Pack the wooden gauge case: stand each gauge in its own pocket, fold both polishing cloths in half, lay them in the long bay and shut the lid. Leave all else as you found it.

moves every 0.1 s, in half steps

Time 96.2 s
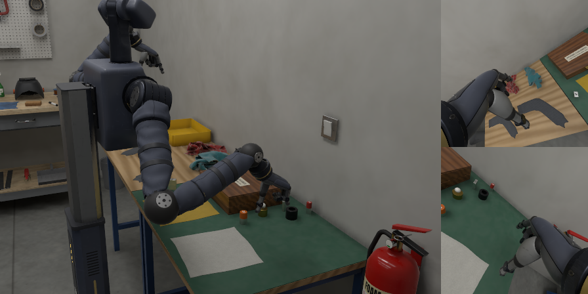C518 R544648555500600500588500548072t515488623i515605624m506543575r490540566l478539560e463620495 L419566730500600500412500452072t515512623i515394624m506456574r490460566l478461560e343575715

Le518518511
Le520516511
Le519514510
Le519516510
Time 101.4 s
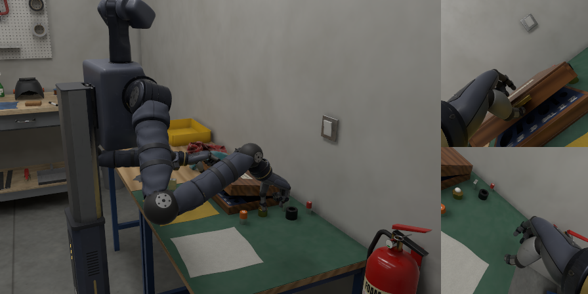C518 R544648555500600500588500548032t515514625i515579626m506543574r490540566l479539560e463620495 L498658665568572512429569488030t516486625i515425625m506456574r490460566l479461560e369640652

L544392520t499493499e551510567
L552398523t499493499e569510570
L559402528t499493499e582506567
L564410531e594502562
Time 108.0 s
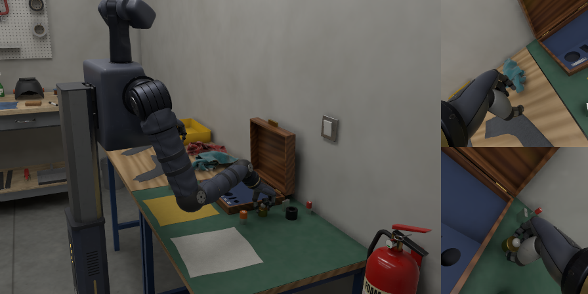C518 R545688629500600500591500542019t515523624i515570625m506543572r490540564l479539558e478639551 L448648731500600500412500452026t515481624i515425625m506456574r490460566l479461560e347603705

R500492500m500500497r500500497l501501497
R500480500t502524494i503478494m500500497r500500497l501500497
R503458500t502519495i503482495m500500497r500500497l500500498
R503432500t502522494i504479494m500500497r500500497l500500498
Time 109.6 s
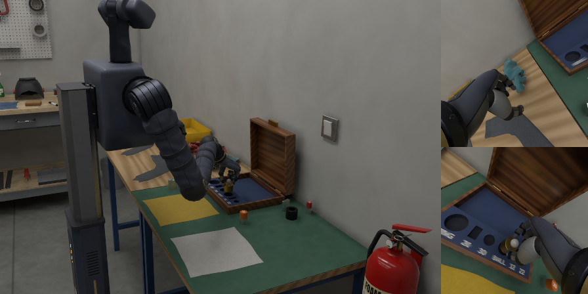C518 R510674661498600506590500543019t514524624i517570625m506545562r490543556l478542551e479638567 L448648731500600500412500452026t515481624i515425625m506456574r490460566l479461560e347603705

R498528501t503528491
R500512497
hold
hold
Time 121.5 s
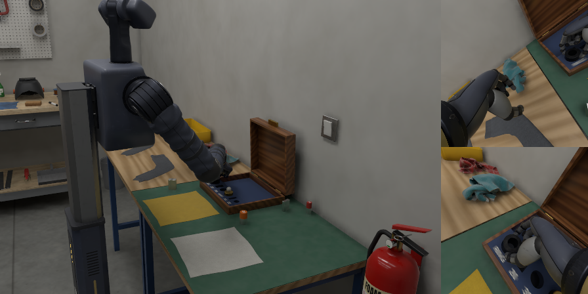C518 R496682693471593521557500582027t515518624i515575625m506545563r490543556l478542551e490627583 L448648731500600500412500452026t515481624i515425625m506456574r490460566l479461560e347603705

hold
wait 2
R499500498t502513498i501488498
Rt499500500i500499500
Rt500498500i500501500
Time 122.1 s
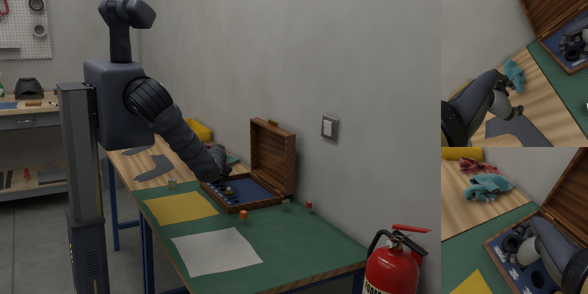C518 R495682693471593521557499582029t515517625i515576626m506545563r490543556l478542551e490627583 L448648731500600500412500452026t515481624i515425625m506456574r490460566l479461560e347603705

Rt500497500i500502500
Rt500497500i500503500
Rt500494500i500506500m500499503r500499502l500499501
Rt500496500i500505500m500499506r500496504l501497503
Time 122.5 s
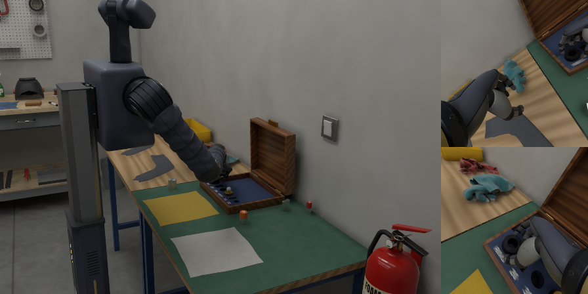C518 R495682693471593521557499582036t515512625i515581626m506544564r490542557l478541551e490627583 L448648731500600500412500452026t515481624i515425625m506456574r490460566l479461560e347603705

Ri500502500r500499505l501498505
Rm500500506r500499503
Rm500500506r500501504l500500502
R500490500r500501503l500500502
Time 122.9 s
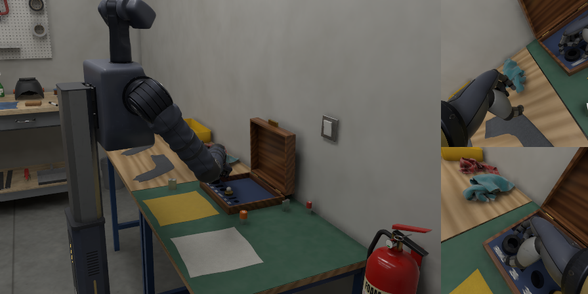C518 R495682693471593521557499582037t515511624i515582626m506544572r490541562l478539556e490627583 L448648731500600500412500452026t515481624i515425625m506456574r490460566l479461560e347603705

R500474500r500501503
R502450493499502498500t500505500i500496500m500500501r500499503l500500503
R507426481
R516428457496506495500i500495500
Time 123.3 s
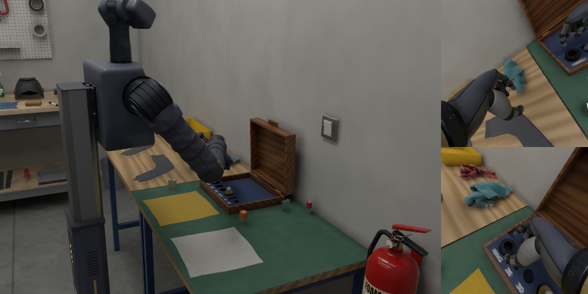C518 R496669690472594521558499581031t515515625i515579626m506544574r490540566l478539559e492627580 L448648731500600500412500452026t515481624i515425625m506456574r490460566l479461560e347603705

R525458425492510494500t500504500i500496500e531502438
R532486403491512492500i500496499
R536498395491512492500t501512498i501488498m500500498r500500498l501500499
R536500395489512491500t500502500i500497500m500500501r500500501l501500500
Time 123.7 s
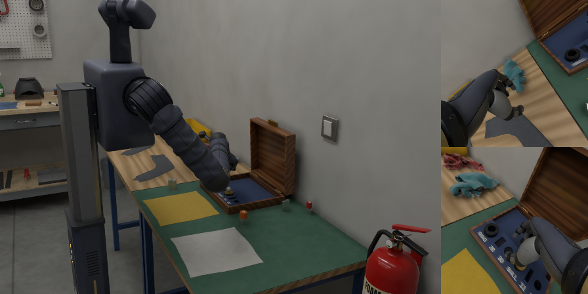C518 R504666670480596517565500576019t516522624i516570624m506544573r490540565l479539559e497628564 L448648731500600500412500452026t515481624i515425625m506456574r490460566l479461560e347603705

R536500395489512491500t500499500i500503500m500500501r500500501
R536502395489512491500i499506501l500500501
R536502395489512491500e511486416
R537502396489512491500
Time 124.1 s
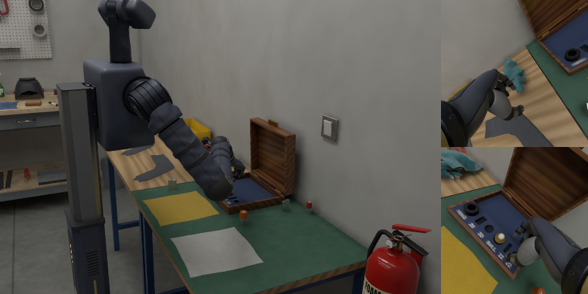C518 R511666650487598512571500570025t515519624i515575625m506544574r490540566l479539559e499627546 L448648731500600500412500452026t515481624i515425625m506456574r490460566l479461560e347603705

R537502396488512492500
R534500396488514492500
R534500396488514489500
R535504400489512491500e498468422
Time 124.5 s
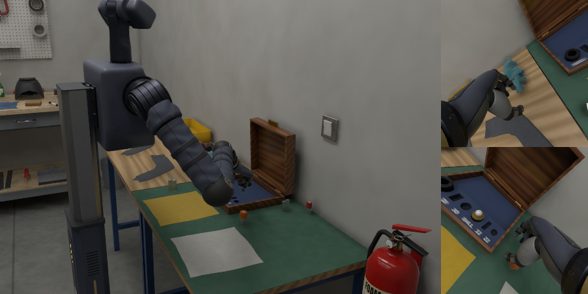C518 R520666624496600504579500562026t515519624i515575626m506544574r490540566l479539559e499623528 L448648731500600500412500452026t515481624i515425625m506456574r490460566l479461560e347603705

R533508404491512492500e498464425
R526518427492508494500
R512530463496504495500
R502528490
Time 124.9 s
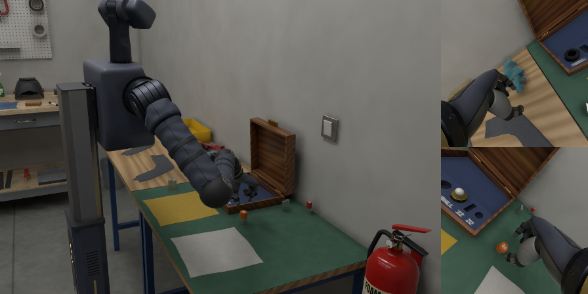C518 R524671611500600500582500557026t515519624i515575626m506544574r490540566l479539559e498618516 L448648730500600500412500452026t515481624i515425625m506456574r490460566l479461560e347603705

R498514501
hold
hold
hold
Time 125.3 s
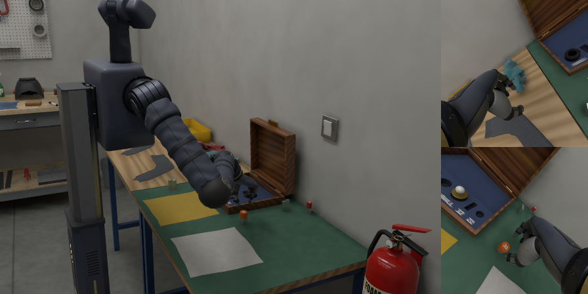C518 R524672612500600500582500558026t515519624i515575626m506544574r490540566l479539559e497619516 L448648731500600500412500452026t515481624i515425625m506456574r490460566l479461560e347603705

R500514500
R501526502
R501538502
R500542500
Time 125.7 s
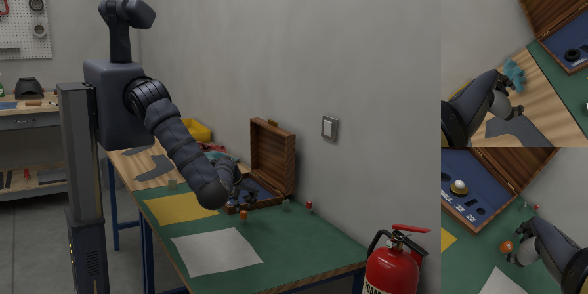C518 R524677612500600500582500558026t515519624i515575626m506544574r490540566l479539559e496620517 L448648731500600500412500452026t515481624i515425625m506456574r490460566l479461560e347603705

R499540498
R499530498
R500516500
hold
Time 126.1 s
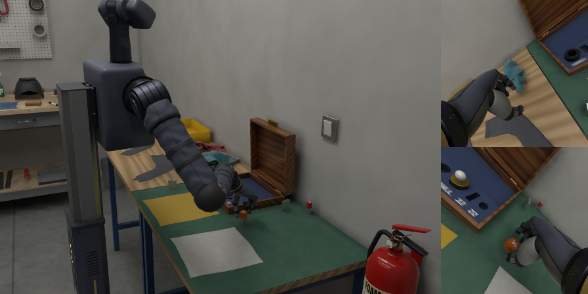C518 R524683612500600500582500558026t515519624i515575626m506544574r490540566l479539559e494622518 L448648731500600500412500452026t515481624i515425625m506456574r490460566l479461560e347603705

R500500500
Rt500505500i500495500
Rt500512500i501487500
Rt500504500i500495500
Rt500508499i501492498m500500499r500500499l500500499
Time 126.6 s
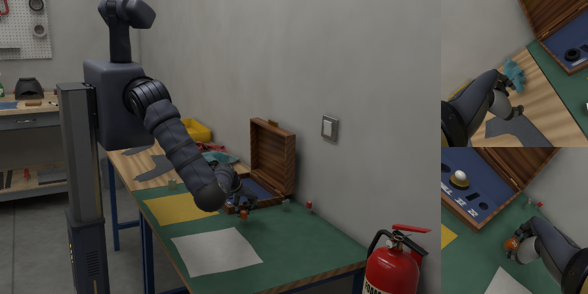C518 R524683612500600500582500558015t515525625i515568626m506544574r490540566l479539559e494622518 L448648731500600500412500452026t515481624i515425625m506456574r490460566l479461560e347603705

Rt501515496i502485495m500500497r500500497l500500497
Rt502525492i503477492l501500497
R500498500i503477492m500500497r500500497
R500486500t502525492i503477492m500500497r500500497l501501498
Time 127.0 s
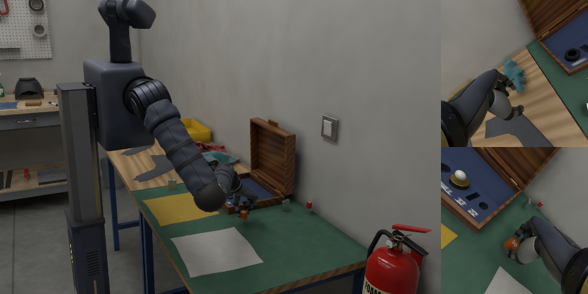C518 R524683612500600500582500558013t515527624i515566625m506544571r490540563l479539557e494622518 L448648731500600500412500452026t515481624i515425625m506456574r490460566l479461560e347603705

R500470500m500500497l501501498
R501442502i504477492m500500497r500500497l500500498
R500418506m500500497r500500497l500500498e526478499
R492414531e530490522
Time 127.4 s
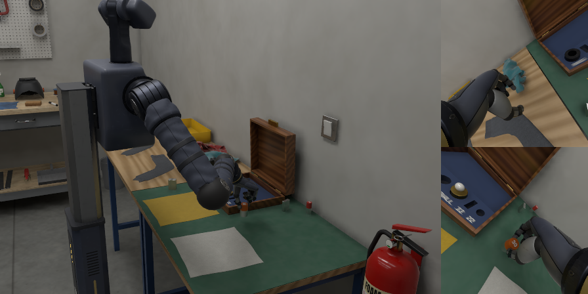C518 R524672612501600500582499557012t515528624i515566625m507544567r490540560l479540554e497619517 L448648731500600500412500452026t515481624i515425625m506456574r490460566l479461560e347603705

R482430558501500502500m500500497r500501497l500501498e525510553
R473458585503500503500e513528582
R468482600503500503500m500500497l500501498e505536597
R466496607503500503500m500501498r499501499e499534605
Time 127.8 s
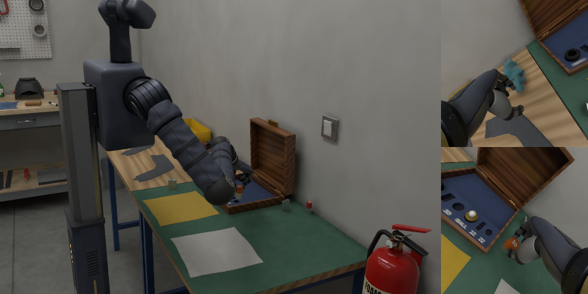C518 R519662629499600502582500557012t515528624i515566625m507544564r490541557l479541552e500624533 L448648731500600500412500452026t515481624i515425625m506456574r490460566l479461560e347603705

R464498605504500502500e493528604
R466496604504500502500e490520601
R466496604505500503500r500502499l500501500e487514601
R467496606e483508600
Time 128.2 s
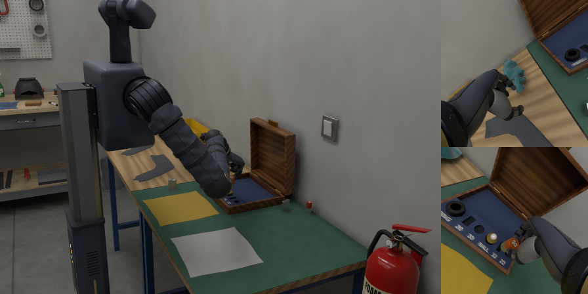C518 R512662651497600505582500557013t515528624i515566625m507545563r490542556l478541551e498628555 L448648731500600500412500452026t515481624i515425625m506456574r490460566l479461560e347603705

R467500603504500502500e479502595
R471520586504500502500e476502576
R479542564
R489548533
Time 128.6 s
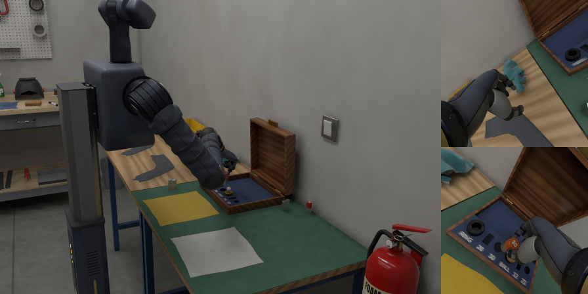C518 R506667670496600506582500557013t515528624i515566625m507545563r490543556l478542551e493629572 L448648731500600500412500452026t515481624i515425625m506456574r490460566l479461560e347603705

R497540508503500500500
R500524497
hold
hold
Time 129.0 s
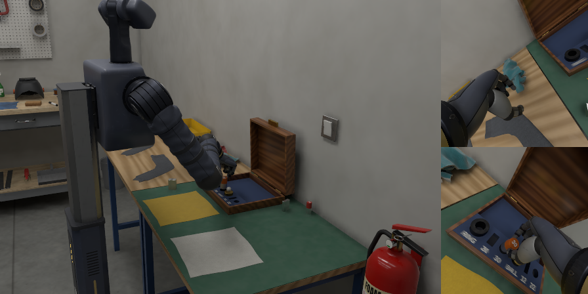C518 R505672672495600507582500557013t515528624i515566625m507545563r490543556l478542551e491630573 L448648731500600500412500452026t515481624i515425625m506456574r490460566l479461560e347603705

hold
R499504498500500503500
R499510498
R500510497
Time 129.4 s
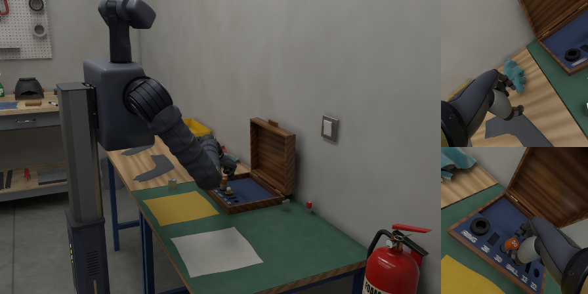C518 R505674672494600507582501557013t515528624i515566625m507545563r490543556l478542551e491630573 L448648731500600500412500452026t515481624i515425625m506456574r490460566l479461560e347603705

R502506496
R502502496
R502502496
R500504500496500498500
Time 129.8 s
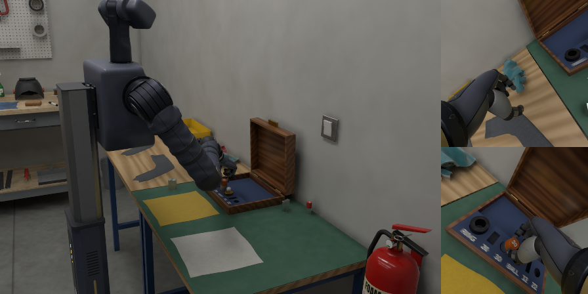C518 R505675671494600507582501557013t515528624i515566625m507545563r490543556l478542551e491631572 L448648731500600500412500452026t515481624i515425625m506456574r490460566l479461560e347603705

R497506503493500495500
R495508507491500492500
R495512507491500492500
R497514505
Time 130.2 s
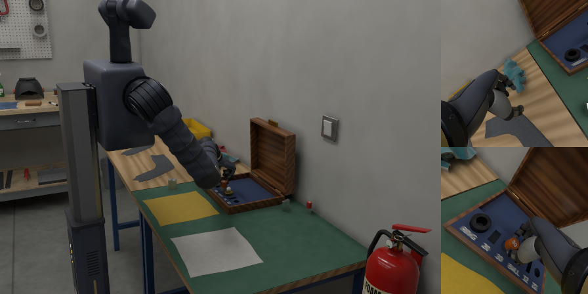C518 R505677672499600501582501557013t515528624i515566625m507545563r490543556l478542551e489630576 L448648731500600500412500452026t515481624i515425625m506456574r490460566l479461560e347603705

R499514498
R500508497
hold
hold
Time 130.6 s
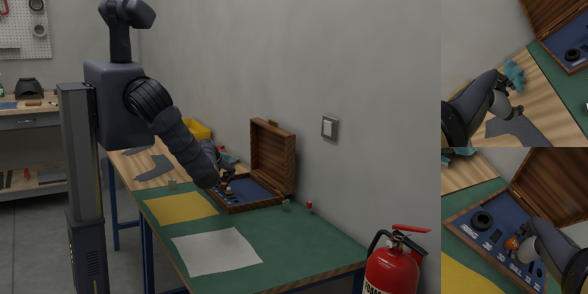C518 R505679672499600500582501557013t515528624i515566625m507545563r490543556l478542551e489631576 L448648731500600500412500452026t515481624i515425625m506456574r490460566l479461560e347603705

hold
hold
R500500500t501519494i503482494
Rt500506499i501494499
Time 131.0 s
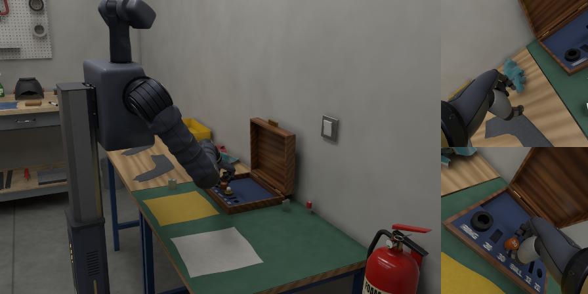C518 R505680672499600501582500557013t515528624i515566625m507545563r490543556l478542551e489631576 L448648731500600500412500452026t515481624i515425625m506456574r490460566l479461560e347603705

Rt500499500i500501500
Rt500498500i500502500
Rt500497500i500503500
Rt500496500i500504500
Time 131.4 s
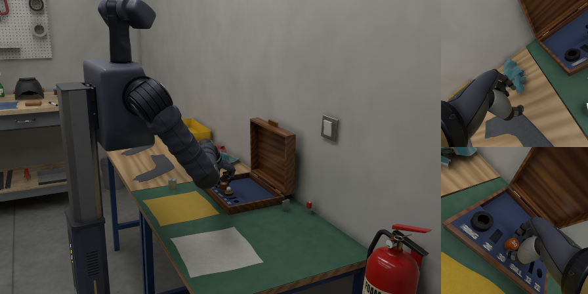C518 R505679672499600501582500557018t515524624i515570625m507545563r490543556l478542551e489631576 L448648731500600500412500452026t515481624i515425625m506456574r490460566l479461560e347603705

Rt500495500i500505500m500499505r500498503l501498503
Ri500503500m500499506r500499503l500499503
Ri500501500m500500506r500498506l500499504
Rm500500506r500499503l500499502
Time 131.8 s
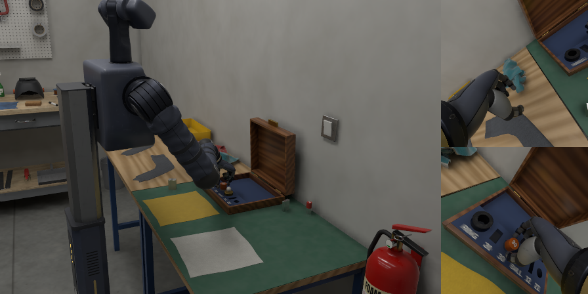C518 R505679672499600501582500557023t515520624i515573625m507544569r490541561l478541555e489631576 L448648731500600500412500452026t515481624i515425625m506456574r490460566l479461560e347603705

R500498500m500499505l501498504
R500484500r500500502
R502464499t500496500i500504500l501499503
R509438489r500500502e524486495
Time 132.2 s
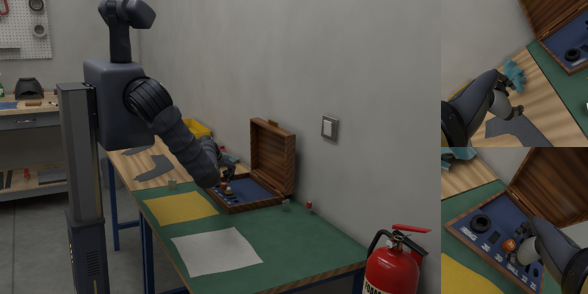C518 R505674672499600501582500557026t515518624i515575625m507543573r490541563l479539558e489630576 L448648731500600500412500452026t515481624i515425625m506456574r490460566l479461560e347603705

R521422479498498501500i500504500m500501501r500500502l500500502e538480486
R546444455498494501500r500500502
R570480434499492498500
R582500426499492498500r500499501
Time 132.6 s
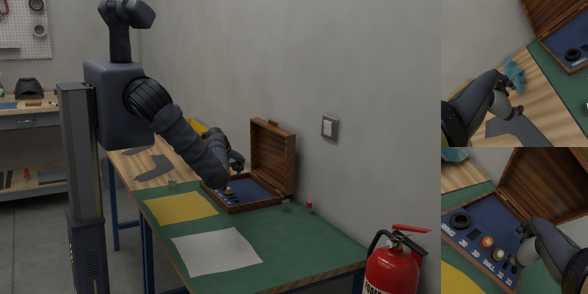C518 R516665661500600500579500561029t515516624i515578625m507544574r490541565l478539560e498627568 L448648731500600500412500452026t515481624i515425625m506456574r490460566l479461560e347603705

R587504429500492500500
R593506440500492500500e538474435
R598506451500492500500
R603504463500492500500
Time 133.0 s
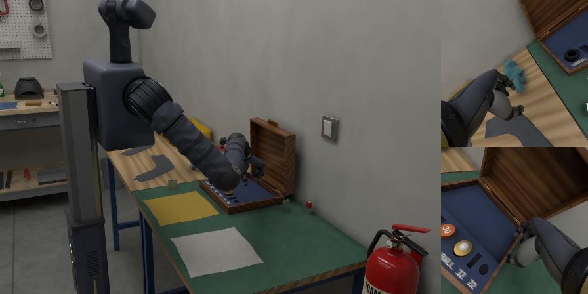C518 R537666649500600500575500566030t515516624i515578625m507544574r490540566l479539560e506622554 L448648731500600500412500452026t515481624i515425625m506456574r490460566l479461560e347603705

R607504470500494500500
R610502473502494499500
R605504475502494499500
R602508474502496499500
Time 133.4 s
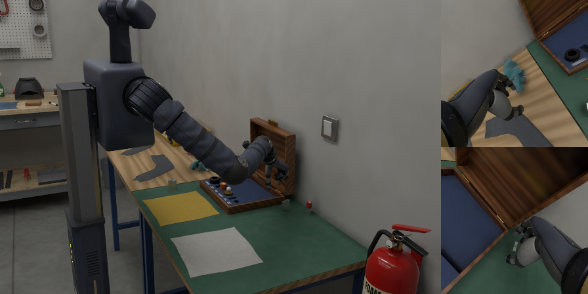C518 R560667644500600500572500569030t515516624i515578625m507544574r490540566l479539560e512616552 L448648731500600500412500452026t515481624i515425625m506456574r490460566l479461560e347603705

R592514478502496499500
R558524487
R520532496
R500522500499500498500
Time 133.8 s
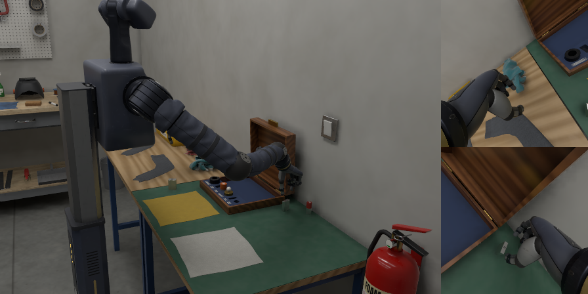C518 R570673641500600500571500570030t515516624i515578625m507544574r490540566l479539560e513613554 L448648731500600500412500452026t515481624i515425625m506456574r490460566l479461560e347603705

R497508500
hold
hold
R500512500
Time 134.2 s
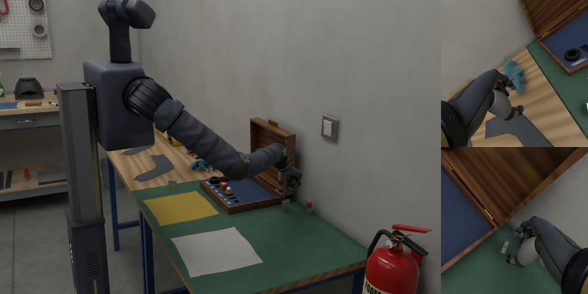C518 R570673641501600500571500570030t515516624i515578625m507544574r490540566l479539560e513614555 L448648731500600500412500452026t515481624i515425625m506456574r490460566l479461560e347603705

R499526498
R497538500
R497542500
R499540498
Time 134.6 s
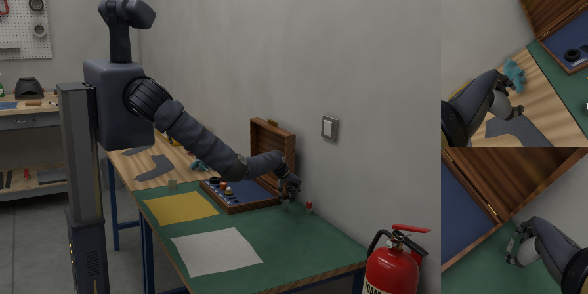C518 R570680641500600500571500570030t515516624i515578625m507544574r490540566l479539560e511616557 L448648731500600500412500452026t515481624i515425625m506456574r490460566l479461560e347603705

R499532498
R500516500
hold
R502500499
Rt500504500i500496500
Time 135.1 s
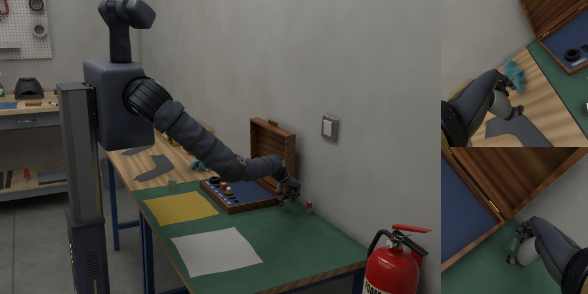C518 R570684641501600500571500570030t515516624i515578625m507544574r490540566l479539560e510617558 L448648731500600500412500452026t515481624i515425625m506456574r490460566l479461560e347603705

Rt500512500i500488500
Rt500512500i500488500
Rt500503500i500497500
Rt501508498i501492498m500500498r500500498l500501498
Rt502516496i503485496m500500497r500500497l501500497
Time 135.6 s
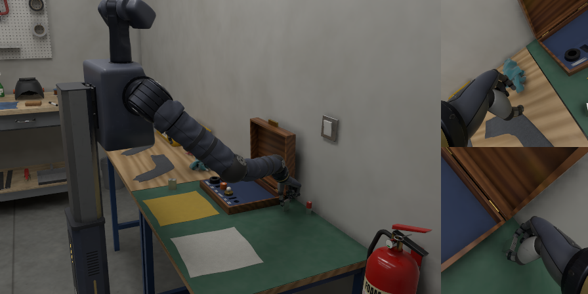C518 R570684641501600500571500570019t514523625i515571626m507544574r490540566l479539560e510617558 L448648731500600500412500452026t515481624i515425625m506456574r490460566l479461560e347603705

R500498500t502519494i503481494m500500497r500500497l501501497
R498488501t502518495m500500497r500500497l501501497e508492493
R500472500t502520494i502480494m500500497r500500497
R502448499m500500497r500500497l500500498
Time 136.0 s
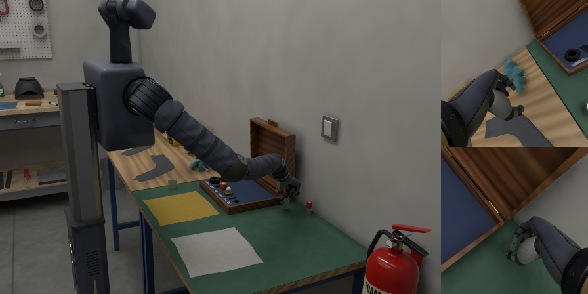C518 R570682641501600500571500570017t515525624i516569625m507544570r490540561l479540556e512616557 L448648731500600500412500452026t515481624i515425625m506456574r490460566l479461560e347603705

R496428501501502502500m500500497r500500497l500500498
R480418504503504500500
R458422507506508500500m500500497r500501498l500501498
R430450508508512503500
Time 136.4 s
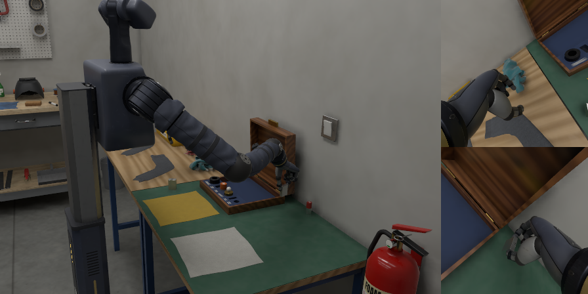C518 R567668642501600501573498569017t515525624i515569625m507544567r490540559l479540554e513614551 L448648731500600500412500452026t515481624i515425625m506456574r490460566l479461560e347603705

R409480511511516504500m500500497r500501498l500501498
R398496514513518502500
R397498516514518504500
R398498514514518504500m500501499r499501499l500501499e460538490
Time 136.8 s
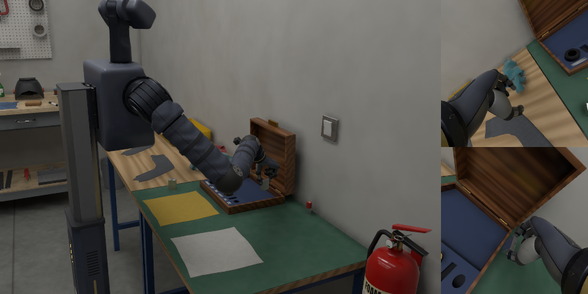C518 R545663645499599511582494557017t515525624i515569625m507544564r490541557l478541551e506622546 L448648731500600500412500452026t515481624i515425625m506456574r490460566l479461560e347603705

R400498513513518502500
R398498514513516502500
R401504515511516504500
R420526512508514503500
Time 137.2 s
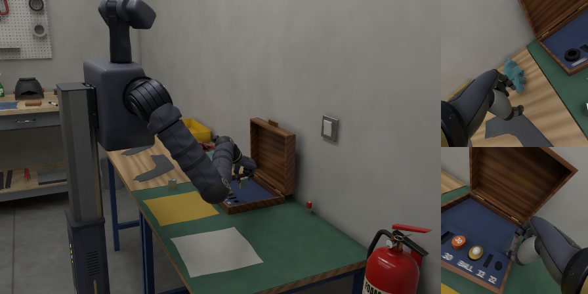C518 R523663648500598521589490546017t515525624i515569625m507545563r490542556l478542551e495631546 L448648731500600500412500452026t515481624i515425625m506456574r490460566l479461560e347603705

R443546507507510502500
R471550504
R492540499
R500520500
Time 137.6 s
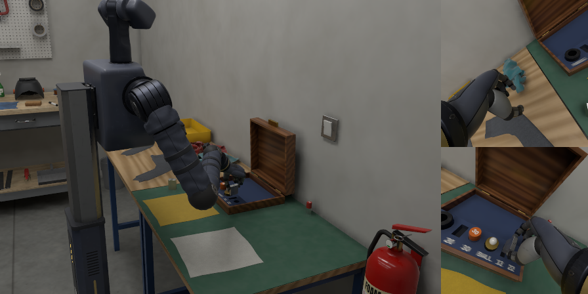C518 R515673649500597524591490541017t515525624i515569625m507545563r490542556l478542551e487635546 L448648731500600500412500452026t515481624i515425625m506456574r490460566l479461560e347603705

hold
hold
hold
hold
